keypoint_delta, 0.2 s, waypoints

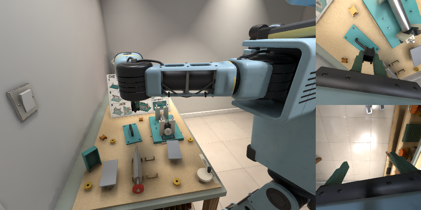R 543 213 888, 0 100 0, -92 0 -39, 110. L -128 328 692, 0 100 0, 75 0 -66, 25. Base. Camera 1359, -1 43 90, 100 3 0

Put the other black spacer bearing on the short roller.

R500501500500500500500500500 L546501538486500504516500496 B500500500
